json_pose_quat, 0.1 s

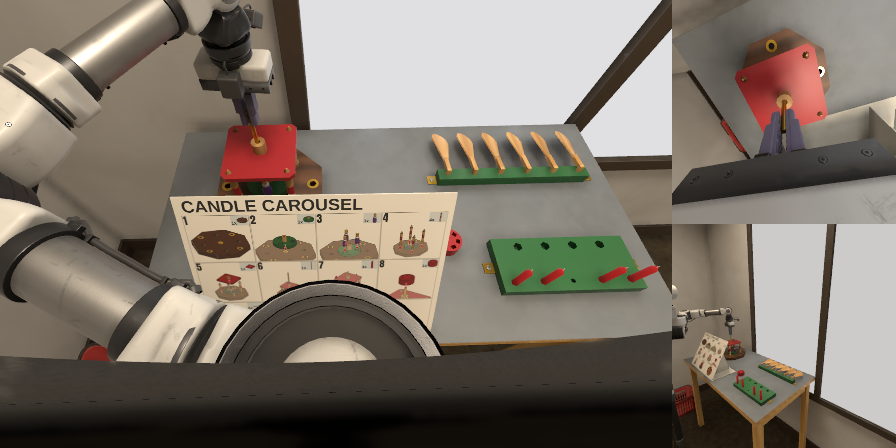R 711 142 233, 1 0 -100, -11 -99 0, 7. Base. Head -2 60. Camera 237 -2 652, 50 -2 -87, -3 -100 0
{"arm": {"position": [0.711, 0.142, 0.233], "rotation": [0.001, -0.998, 0.056, -0.005], "gripper": 0.007}, "base": [0.000, 0.000, 0.000], "head": [-0.033, 1.047]}

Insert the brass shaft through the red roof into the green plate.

{"arm": {"position": [0.711, 0.143, 0.224], "rotation": [0.001, -0.998, 0.056, -0.006], "gripper": 0.000}}
